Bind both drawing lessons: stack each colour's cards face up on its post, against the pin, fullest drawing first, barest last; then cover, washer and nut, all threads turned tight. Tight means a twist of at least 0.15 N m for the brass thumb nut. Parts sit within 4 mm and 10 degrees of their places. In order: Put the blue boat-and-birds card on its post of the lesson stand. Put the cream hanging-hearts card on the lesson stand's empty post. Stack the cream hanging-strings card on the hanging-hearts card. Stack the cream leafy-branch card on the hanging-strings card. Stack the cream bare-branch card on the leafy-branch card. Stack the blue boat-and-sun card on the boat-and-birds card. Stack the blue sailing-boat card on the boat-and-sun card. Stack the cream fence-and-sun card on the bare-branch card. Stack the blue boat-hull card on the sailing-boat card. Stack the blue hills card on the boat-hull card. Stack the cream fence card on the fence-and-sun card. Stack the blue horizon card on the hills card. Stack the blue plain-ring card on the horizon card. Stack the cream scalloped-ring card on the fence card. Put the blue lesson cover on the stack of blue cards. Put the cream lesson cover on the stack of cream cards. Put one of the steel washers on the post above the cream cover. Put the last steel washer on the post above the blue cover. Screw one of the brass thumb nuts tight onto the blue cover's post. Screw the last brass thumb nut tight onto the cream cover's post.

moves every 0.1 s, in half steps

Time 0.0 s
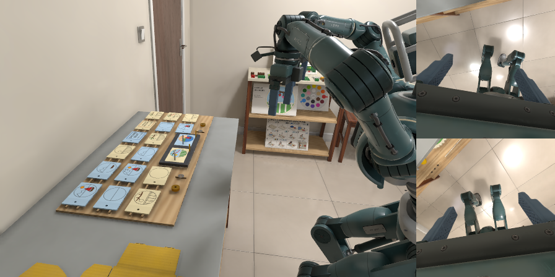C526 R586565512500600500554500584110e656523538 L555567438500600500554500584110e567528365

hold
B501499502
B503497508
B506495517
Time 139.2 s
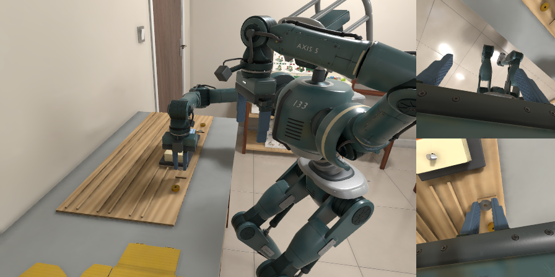C526 R479629454500600500599500488021e492585527 L528567398500600500472500596110e591528359

R475450567
R471472579e505466573
R471488579e509472571
R477500564e510488556
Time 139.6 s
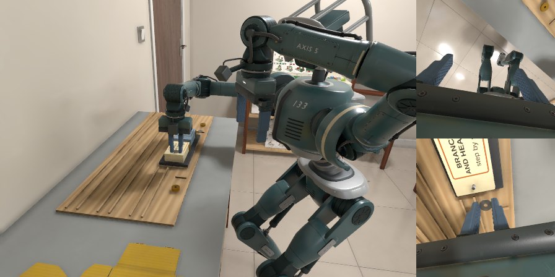C526 R473621470499600500599500488021e493579541 L528567398500600500472500596110e591528359

R485510540e508504533
R492512520
hold
hold
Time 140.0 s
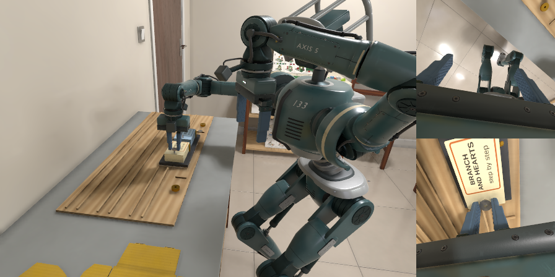C526 R471623475500600500599500488021e494580545 L528567398500600500472500596110e591528359

hold
R498500501
R498502501
R498508501
R500512500
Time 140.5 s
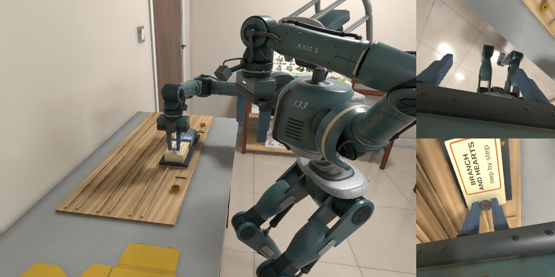C526 R471624475500600500599500488021e494580545 L528567398500600500472500596110e591528359

R500516500
R500522500
R500514500
hold
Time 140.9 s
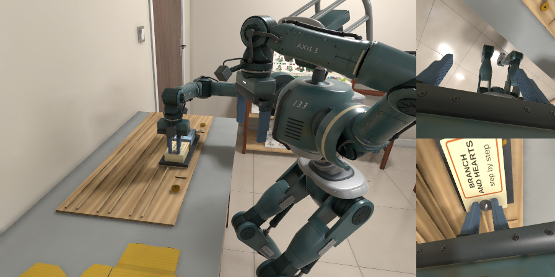C526 R471627475500600500599500488021e495582546 L528567398500600500472500596110e591528359

hold
R500500500500500500513
hold
hold
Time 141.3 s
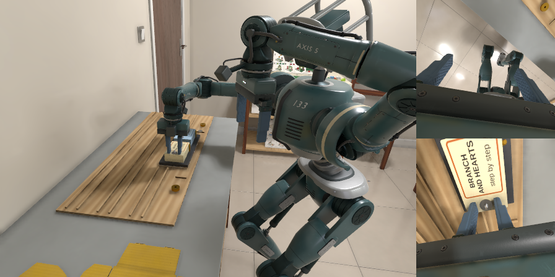C526 R471627475500600500599500488033e495582546 L528567398500600500472500596110e591528359

hold
R501492502
R501474504
R507468525
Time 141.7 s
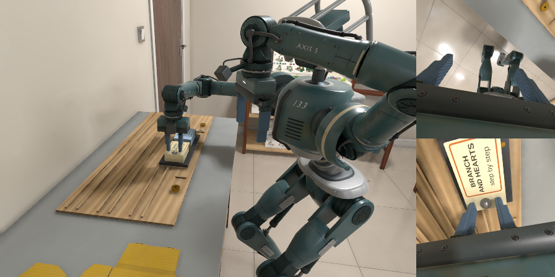C526 R471625476500600500599500488034e495581546 L528567398500600500472500596110e591528359

R516476560
R524486587
R528494600
R529500602
